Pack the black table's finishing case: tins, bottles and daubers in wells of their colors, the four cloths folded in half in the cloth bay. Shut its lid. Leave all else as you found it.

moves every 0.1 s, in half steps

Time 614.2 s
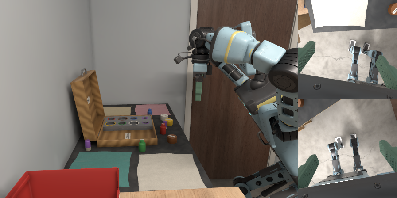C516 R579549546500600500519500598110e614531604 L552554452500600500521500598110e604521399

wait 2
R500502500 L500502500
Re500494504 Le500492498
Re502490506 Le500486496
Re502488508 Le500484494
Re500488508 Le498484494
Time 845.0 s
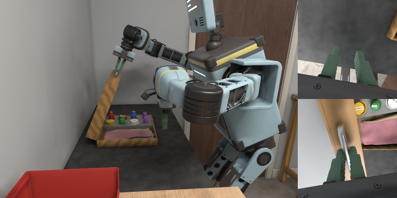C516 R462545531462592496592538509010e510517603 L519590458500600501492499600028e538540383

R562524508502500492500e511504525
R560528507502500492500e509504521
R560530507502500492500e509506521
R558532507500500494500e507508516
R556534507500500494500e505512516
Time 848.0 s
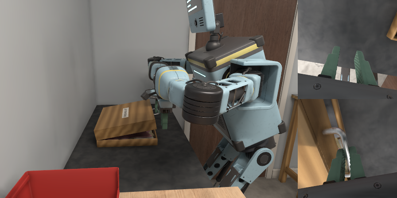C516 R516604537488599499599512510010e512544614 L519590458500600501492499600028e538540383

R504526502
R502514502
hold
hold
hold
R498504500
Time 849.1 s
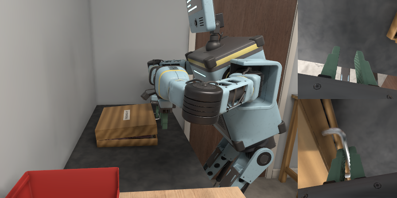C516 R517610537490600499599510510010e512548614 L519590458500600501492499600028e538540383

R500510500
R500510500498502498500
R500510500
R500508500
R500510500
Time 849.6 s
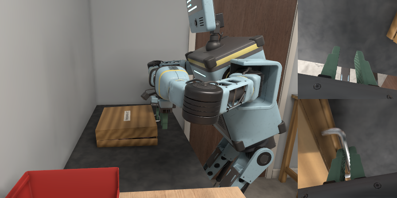C516 R517613537492600499599508510010e513550614 L519590458500600501492499600028e538540383

R500510500500504498500
R500508500
R500508500
R500508500
R500506500e500496500
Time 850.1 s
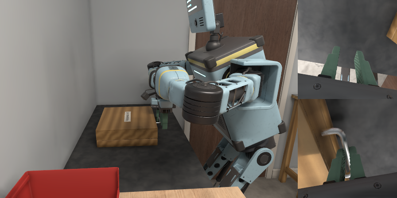C516 R518616537493600500599507509010e513552614 L519590458500600501492499600028e538540383

R500504500500502498500
R500504500
R500504500
R500506500
R500508500
R500500500500500500500
R500500500500502500500
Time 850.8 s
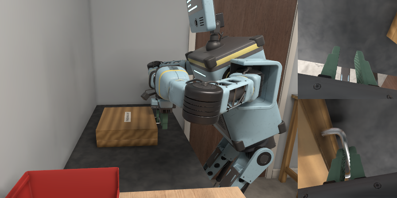C516 R518617537493600500599507510010e513551613 L519590458500600501492499600028e538540383

hold
hold
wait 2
R500500500498502500508
hold
hold
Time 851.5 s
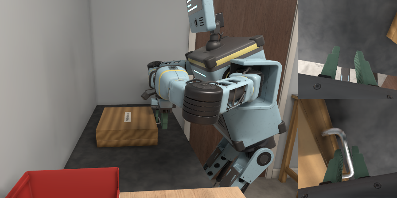C516 R518617537493600499599507509018e513551614 L519590458500600501492499600028e538540383

R500500500500502498500
hold
R500496500
R500488500
R500478500
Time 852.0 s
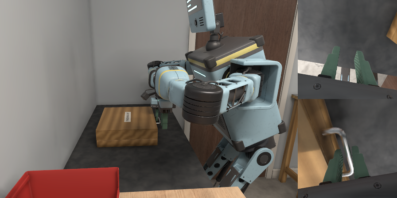C516 R518615537494600499599506508018e513551614 L519590458500600501492499600028e538540383

R502472500 L500500500500500500511
R504464500
R502458500500500500503 L500500500500500500516
R502454498
R502450494500500500519 L500500500500500500515
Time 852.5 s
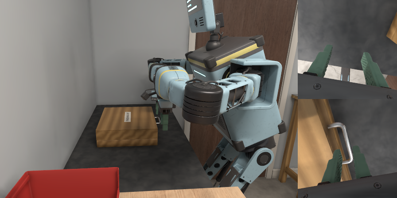C516 R519604537494600499599506508027e512546614 L519590458500600501492499600061e538540383

R503446488504500500500
R503444482506500498529e480458465 L500500500500500500515
R502444474508500496500
R502446470508502494534 L500500500500500500515
R500448468510502495500
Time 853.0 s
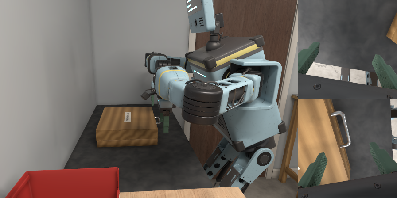C516 R519590531496600505600504508078e507536605 L519590458500600501492499600097e538540383

R500450470510500495525 L500500500500500500514
R502456472508500496500
R501464476506500498508
R501474484506500498500
R501482490
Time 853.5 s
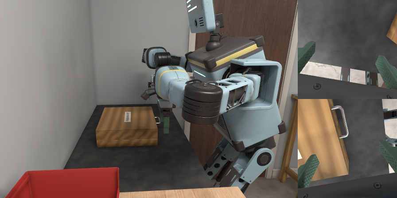C516 R520579525499599513600500508110e504528594 L519590458500600501492499600110e538540383

R500490494
hold
hold
hold
hold
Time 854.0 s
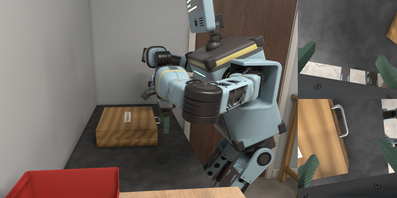C516 R520578524499599513600500508110e504527593 L519590458500600501492499600110e538540383

hold
hold
hold
hold
hold
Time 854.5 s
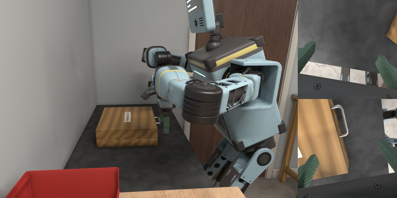C516 R520578524499599513600500508110e504527593 L519590458500600501492499600110e538540383

done
